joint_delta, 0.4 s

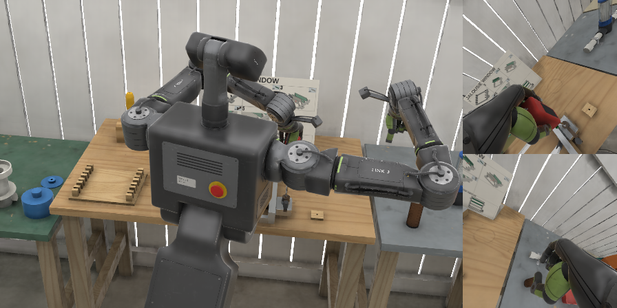R joints 115 88 -93 118 82 -77 31, 420 -394 301, 1 1 -100, 100 -1 1, 10, tips 18 29 106, 18 65 108, 6 43 74, -10 40 66, -21 39 60. L joints 100 -4 -90 110 64 -100 110, 351 -121 222, -1 0 -100, -100 4 1, 36, tips 18 -21 124, 20 -73 125, 3 -71 124, -13 -66 121, -27 -69 109. Torso joints 445. Base. Camera -1128 -482 1134, 80 30 -52, 37 -93 3

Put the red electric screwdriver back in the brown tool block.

R500499500501500500501499t500500500i500500499m500500500r500500500l500500500 L533487483483536504546485t488468488i501522494m501507498r501504499l500499500 B500500500
